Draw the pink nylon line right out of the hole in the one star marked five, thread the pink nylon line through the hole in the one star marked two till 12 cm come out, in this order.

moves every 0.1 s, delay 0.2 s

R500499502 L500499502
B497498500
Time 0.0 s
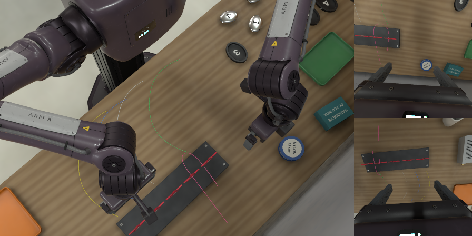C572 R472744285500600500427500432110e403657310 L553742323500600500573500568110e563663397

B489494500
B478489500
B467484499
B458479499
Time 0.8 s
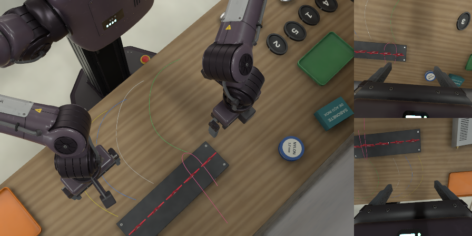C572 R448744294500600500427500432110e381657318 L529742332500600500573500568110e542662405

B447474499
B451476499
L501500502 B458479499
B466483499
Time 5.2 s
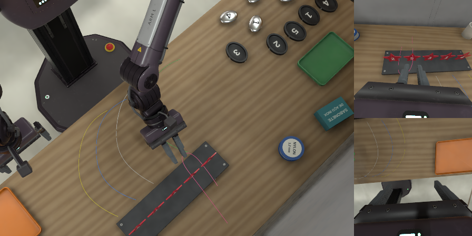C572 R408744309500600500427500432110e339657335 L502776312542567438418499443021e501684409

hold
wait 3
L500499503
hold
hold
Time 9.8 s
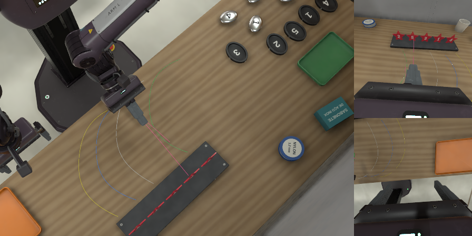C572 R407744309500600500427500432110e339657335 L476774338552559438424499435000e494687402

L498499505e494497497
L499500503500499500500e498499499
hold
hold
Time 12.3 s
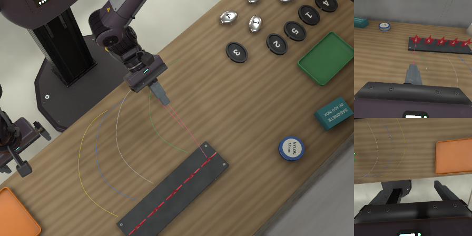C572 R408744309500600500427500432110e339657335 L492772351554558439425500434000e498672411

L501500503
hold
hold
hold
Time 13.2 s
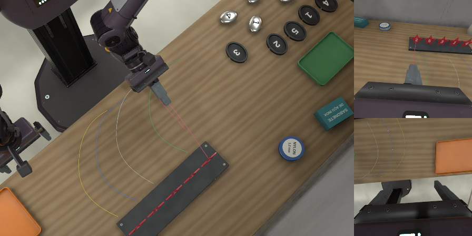C572 R408745309500600500427500432110e339657335 L493772351554558439425500434000e498673411

L504500497
L505501495
L505501494
L504501495
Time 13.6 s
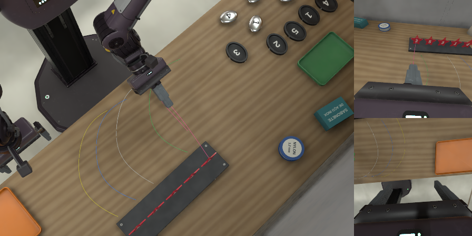C572 R408744309500600500427500432110e339657335 L495773349554558439425500434000e499673412

L504501497e508506504
L502501499
L501500501
hold
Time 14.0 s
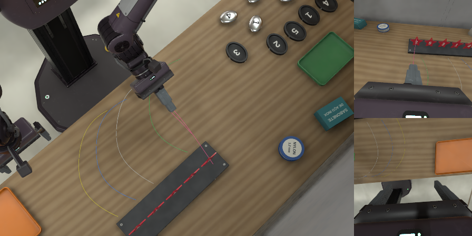C572 R408744309500600500427500432110e339657335 L497774347554558439425500433000e501674413

hold
L499499501
hold
hold
L499500501
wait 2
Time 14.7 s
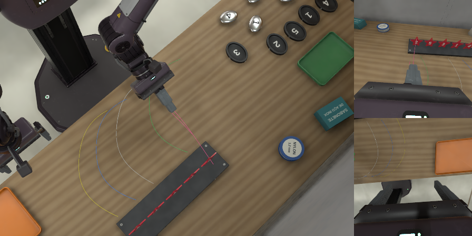C572 R408744309500600500427500432110e339657335 L497774346554558439425500434000e501675413

hold
L500499500498500499500
L501498499496500497500
L502498496493500493500
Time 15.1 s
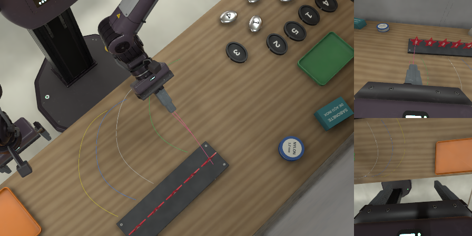C572 R408744309500600500427500432110e339657335 L496774346554558439425500434000e501675413

L503499493490500490500
L504499490489500489500
L506500487489500489500
L511503484493500494500
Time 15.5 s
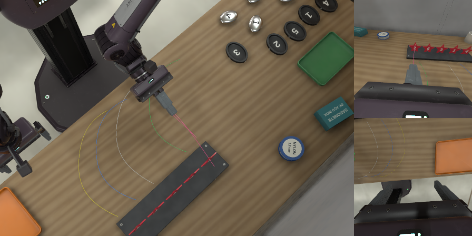C572 R408744309500600500427500432110e339657335 L498773343560544433425501434000e498680407

R500499502 L516507483499500499500e504500503
L519507482503500503500e512493511
L518509483505500506500e512492512
L517509483507500508500e510492511
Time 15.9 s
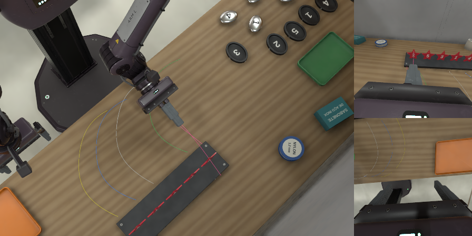C572 R407745309500600500427500432110e339657335 L503776335563535430425501433000e496686403

L515510484509501509500e511494512
L512508487509501509500e513500512
L509506491508501508500e513505511
L506504495505501505500e510507508
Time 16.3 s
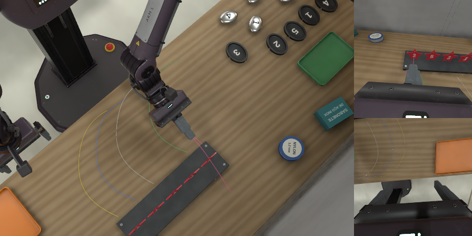C572 R408744309500600500427500432110e339657335 L511780327558550435425501433000e501684409

L504502497503500503500e506506504
Le503504502
hold
hold
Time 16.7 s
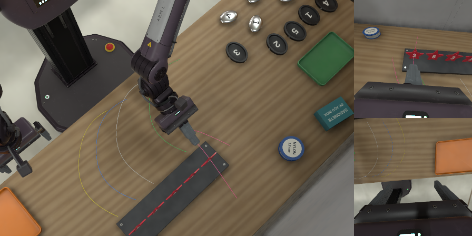C572 R408744309500600500427500432110e339657335 L513782325554558439425500433000e505686412

hold
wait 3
L501499502
hold
hold
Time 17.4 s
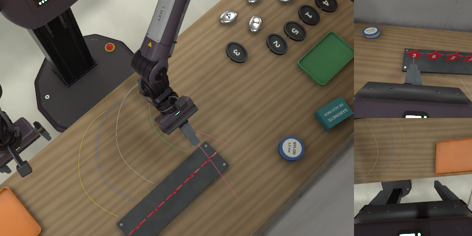C572 R408744309500600500427500432110e339657335 L513782325554558439425500434000e506686413

hold
L500500501500500500535
hold
hold
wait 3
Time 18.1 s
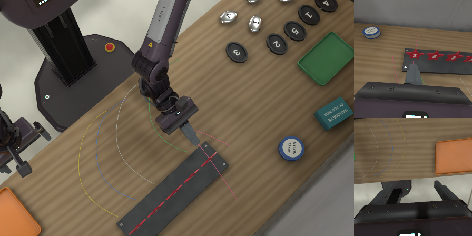C572 R408745309500600500427500432110e339657335 L514783325554558439425500434006e506686413

hold
hold
L499497503500500500525
L497493504e504501504
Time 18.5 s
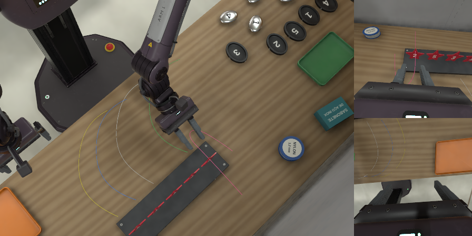C572 R408745309500600500427500432110e339657335 L514783325554558439425500434035e506686413

L495487507e509502510
L492481511e509498512
L490475514e505489511
L488472515
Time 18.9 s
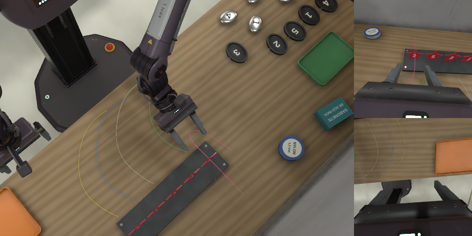C572 R408745309500600500427500432110e339657335 L512780326554559439425500434060e508686415

L487472515
L488473515
L490476513
L492480510
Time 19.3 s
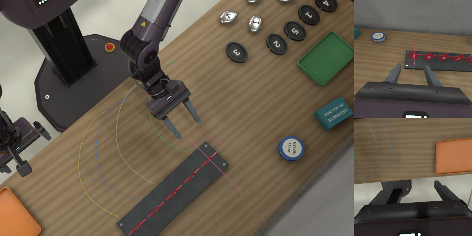C572 R407744309500600500427500432110e339657335 L507768332554558439425500434060e510680420

L494486508
L496491506
L498495504
L499497502
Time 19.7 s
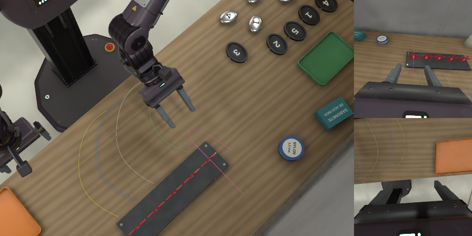C572 R408744309500600500427500432110e339657335 L503759336554558439425500434060e510676423

hold
hold
hold
hold
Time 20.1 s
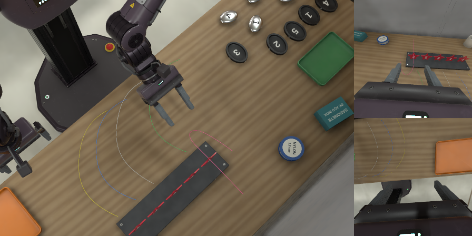C572 R408745309500600500427500432110e339657335 L503758337554558439425500434060e510675423

hold
hold
hold
hold
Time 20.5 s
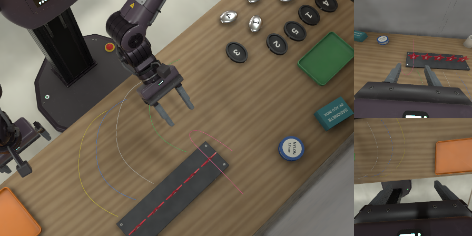C572 R408745309500600500427500432110e339657335 L503758337554558439425500434060e510675423

hold
hold
hold
hold
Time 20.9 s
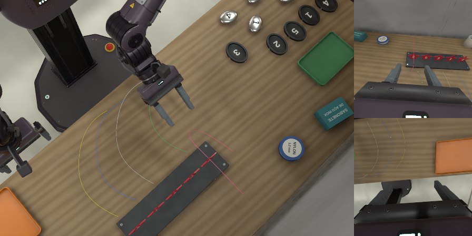C572 R408745309500600500427500432110e339657335 L503758337554558439425500434060e510675423

done
